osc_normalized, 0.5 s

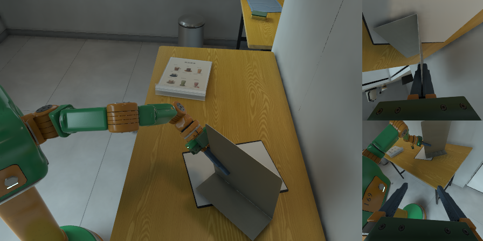R 334 -38 266, -6 83 -56, 96 -11 -27, 80. L 412 527 110, 83 19 -52, -4 96 27, 1. Camera 707 87 813, -54 47 -70, 65 76 1

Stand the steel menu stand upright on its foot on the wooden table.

[-0.003, -0.003, 0.001, 0.000, 0.000, 0.000, -1.00, 0.002, 0.004, -0.046, 0.000, 0.000, 0.000, 1.00]
